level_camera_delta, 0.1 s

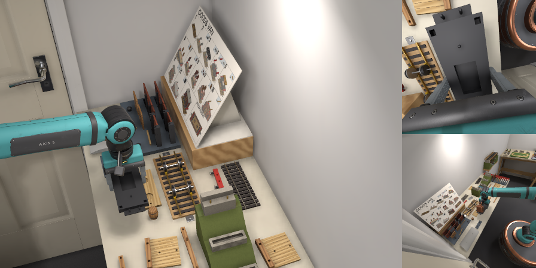R -262 1143 1094, 0 100 1, -96 0 -28, 86. Base. Camera 1243, -3 66 75, 100 4 0

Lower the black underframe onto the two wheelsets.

R556487531500500500490 B500500500
